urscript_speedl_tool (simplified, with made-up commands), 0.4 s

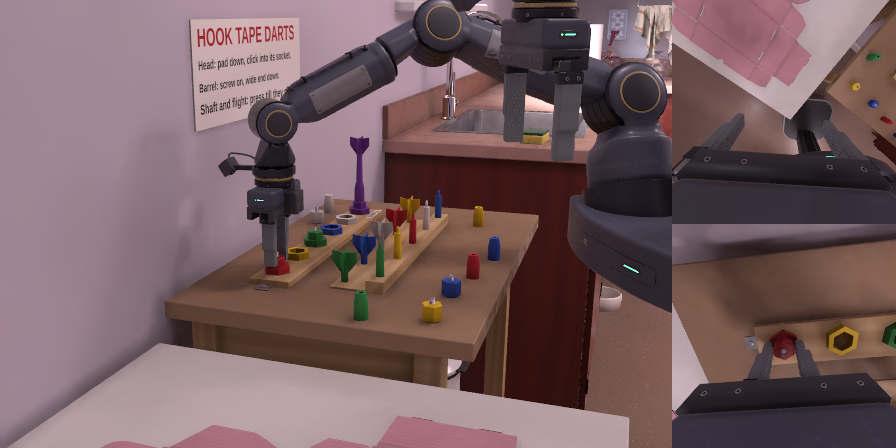R -101 387 1251, 0 100 0, 35 0 94, 32. L 207 126 814, 0 100 0, -18 0 98, 110. Camera 1266, 0 26 97, 100 0 0

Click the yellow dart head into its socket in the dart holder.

right: speedl(in_tool([-0.001, 0.000, -0.005, 0.00, 0.00, 0.00]), a=5)
right: rq_move(163)
left: speedl(in_tool([0.000, 0.000, 0.000, 0.00, 0.00, 0.00]), a=5)
left: rq_move(0)
